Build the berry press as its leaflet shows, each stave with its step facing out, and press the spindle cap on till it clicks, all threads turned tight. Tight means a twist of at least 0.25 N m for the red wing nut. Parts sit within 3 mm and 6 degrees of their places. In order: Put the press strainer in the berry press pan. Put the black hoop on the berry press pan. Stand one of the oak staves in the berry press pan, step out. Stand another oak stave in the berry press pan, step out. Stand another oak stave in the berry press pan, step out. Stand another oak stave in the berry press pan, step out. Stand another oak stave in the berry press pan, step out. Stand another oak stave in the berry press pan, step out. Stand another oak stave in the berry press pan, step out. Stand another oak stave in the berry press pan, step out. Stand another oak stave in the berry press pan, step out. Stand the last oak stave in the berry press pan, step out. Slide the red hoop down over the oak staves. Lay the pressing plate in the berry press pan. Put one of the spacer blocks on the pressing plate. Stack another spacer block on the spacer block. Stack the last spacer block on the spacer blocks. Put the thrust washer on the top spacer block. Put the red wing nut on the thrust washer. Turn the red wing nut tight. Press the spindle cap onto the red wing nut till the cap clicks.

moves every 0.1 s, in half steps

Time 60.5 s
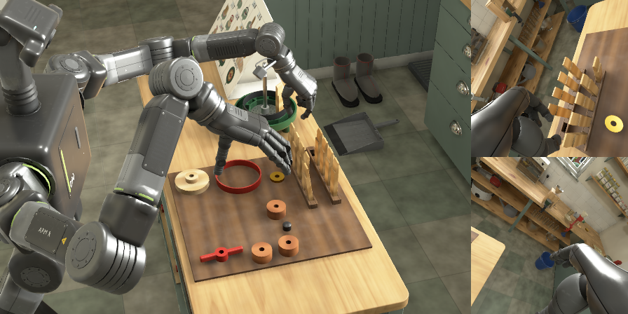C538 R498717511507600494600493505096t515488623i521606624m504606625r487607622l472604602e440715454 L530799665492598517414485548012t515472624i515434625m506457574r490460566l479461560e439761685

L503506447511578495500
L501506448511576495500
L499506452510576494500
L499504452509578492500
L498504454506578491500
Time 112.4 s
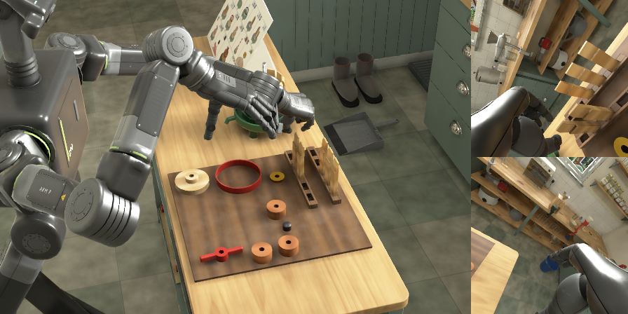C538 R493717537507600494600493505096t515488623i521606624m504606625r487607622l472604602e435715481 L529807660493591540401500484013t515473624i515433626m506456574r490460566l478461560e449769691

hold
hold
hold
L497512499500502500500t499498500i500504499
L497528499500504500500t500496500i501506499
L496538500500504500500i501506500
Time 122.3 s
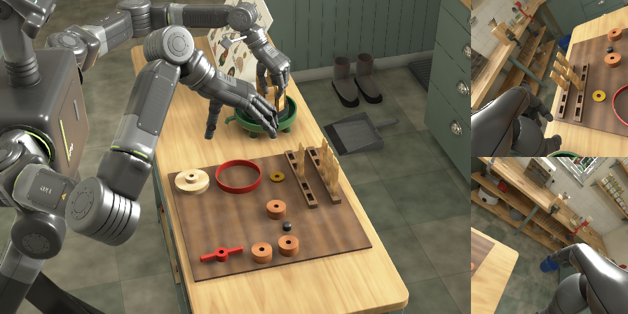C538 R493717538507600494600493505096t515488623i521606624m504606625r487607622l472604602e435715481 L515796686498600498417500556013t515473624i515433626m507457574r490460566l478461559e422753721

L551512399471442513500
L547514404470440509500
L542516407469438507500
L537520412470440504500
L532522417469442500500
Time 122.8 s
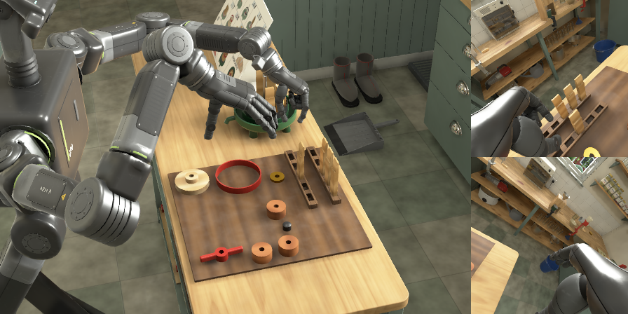C538 R493717538507600494600493505096t515488623i521606624m504606625r487607622l472604602e435715481 L527800661497596471400500508013t515473624i515433626m507457574r490460566l478461559e434759712

L523528434477454497500
L511534460487472498500
L506528482493486500500
L500514496
hold
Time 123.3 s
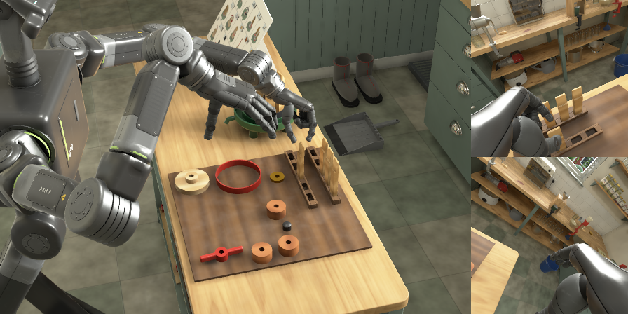C538 R493717537507600494600493505096t515488623i521606624m504606625r487607622l472604602e435715481 L531807650506591460401500484013t515473624i515433626m507457574r490460566l478461559e436764708

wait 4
L498498501
hold
L498498501
hold
hold
L497500499i500502499
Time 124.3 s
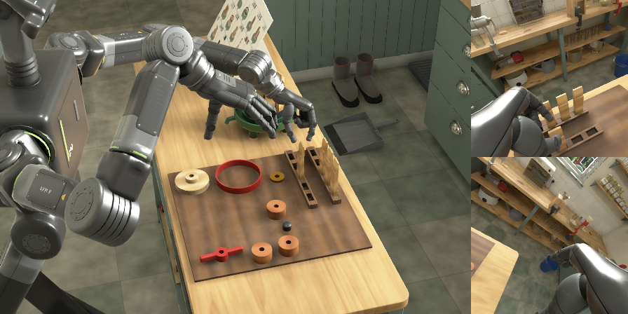C538 R493717538507600494600493505096t515488623i521606624m504606625r487607622l472604602e435715481 L531807651506591460401500484013t515473624i515433626m507457574r490460566l478461559e436764708

L497514499t500496500i500506499
L499530498502502499500i500505500e501506497
L499538498t500496500
L499532498t500496500i501504500
L497520499i501505500
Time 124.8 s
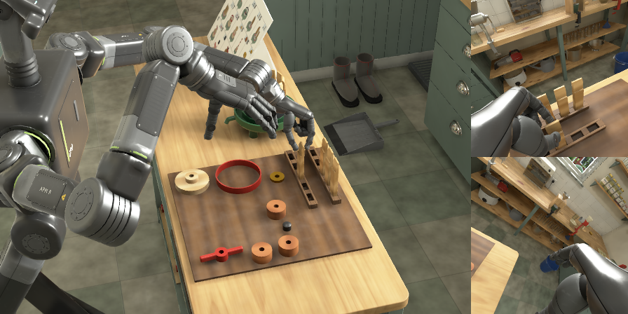C538 R493717538507600494600493505096t515488623i521606624m504606625r487607622l472604602e435715481 L531814651506592460401500485004t515467624i516440625m507457574r490460566l478461559e436766707

Lt500496500i501505500
Lt500496500i500505500
L497498499t500496500i500505500
Lt499500500i500502500
L497494499t500496499i501505498r500500499
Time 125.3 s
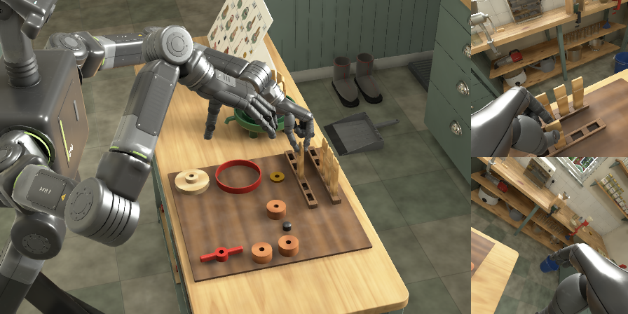C538 R492717538507600494600493505096t515488623i521606624m504606625r487607622l472604602e435715481 L531815651506592460401500485000t515465625i516444626m507457574r490460566l478461559e436767707

L497476499t501491497i502509496m500500497r500500497l501500498
L499456498t501488496i502510496
L500446500m500500497r500500497l501500497
L497448499i501511496m500500497r500500497
L497466499m500500497l500500498
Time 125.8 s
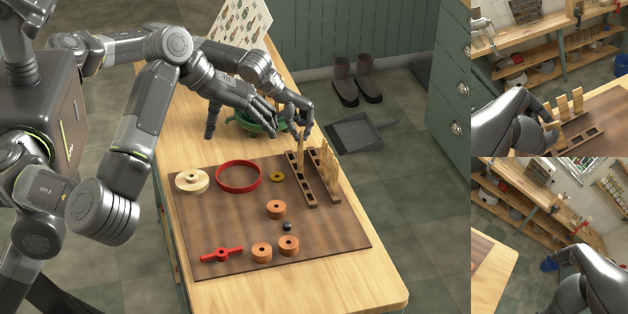C538 R493717538507600494600493505096t515488623i521606624m504606625r487607622l472604602e435715481 L531805651506592460401500485000t515463624i516445625m507456569r490460562l479460556e436764708

Lm500500497r500500497l500500498
hold
Lt502489497i502511496m500500497r500499497l500499498
hold
L496492512500494500500m500500497r500499498l500499498
L491482531500484500500
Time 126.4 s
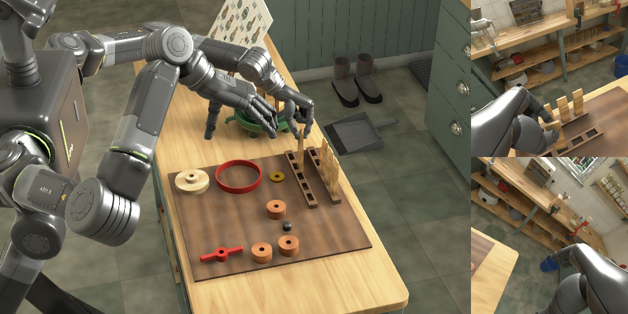C538 R493717537507600494600493505096t515488623i521606624m504606625r487607622l472604602e435715481 L531804651507592460401500484000t515463624i516445625m507456565r490459558l478459553e436763709

L479474562500470500500m500499498r500499498l500499498
L463474588500456500500
L447476605500452500500e433470552
L435476605500454500500r499499499
L430476601500460500500
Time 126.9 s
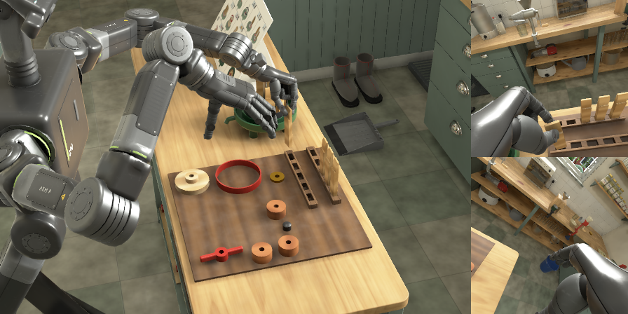C538 R492717538507600494600493505096t515488623i521606624m504606625r487607622l472604602e435715481 L522798673520591465413500451000t515463624i516445625m507455563r490458556l478458551e423757720

L426474597500462500500
L427474596501462502500
L431476594501460502500
L442482594499454503500
L459492591498446501500
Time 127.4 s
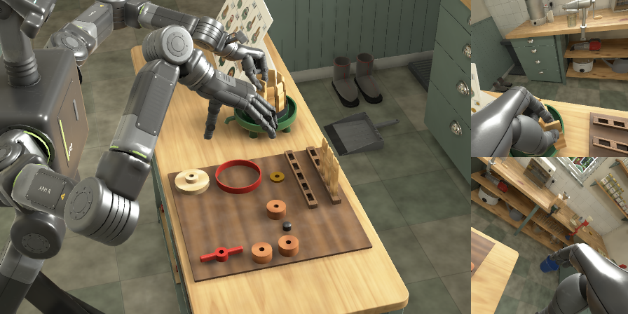C538 R492717538507600494600493505096t515488623i521606624m504606625r487607622l472604602e435715481 L506793698531591474435500424000t515463624i516445625m507455563r490458556l478458551e404747728

L480508578498444501500
L499526557500450500500
L506538529501466502500
L504542507501484502500
L498530497
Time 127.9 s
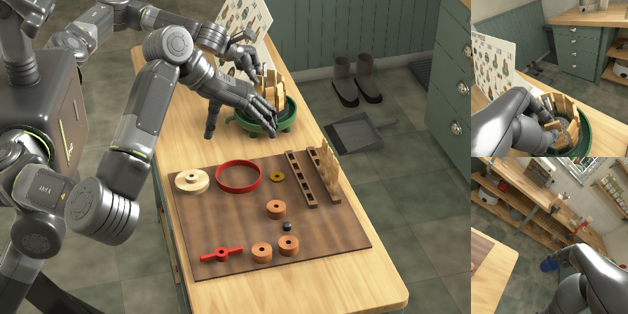C538 R493717538507600494600493505096t515488623i521606624m504606625r487607622l472604602e435715481 L504800712538591485466499406000t515463624i516445625m507455563r490458556l478458551e405749728

L496512493
hold
Lt503489496r500499500
hold
hold
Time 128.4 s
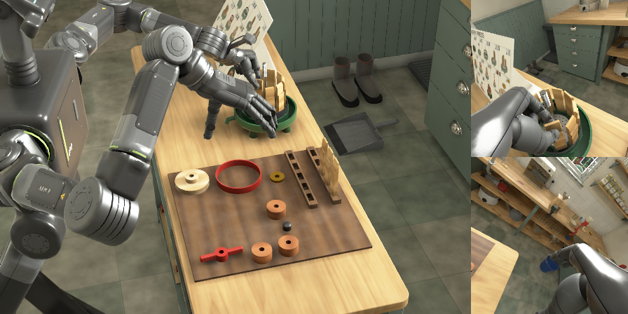C538 R492717538507600494600493505096t515488623i521606624m504606625r487607622l472604602e435715481 L504802711538591485466499406000t515463624i516445625m507455563r490457556l478458551e406750728

hold
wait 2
L500496496
hold
L499496498
hold
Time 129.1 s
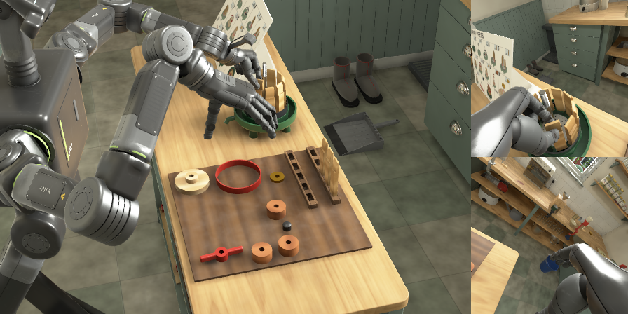C538 R493717538507600494600493505096t515488623i521606624m504606625r487607622l472604602e435715481 L504801711538591485466499406000t515463624i516445625m507455563r490457556l478458551e406750727

L497498499500498500500
L496500493
L495502491502496499500
L495506491
L497508495
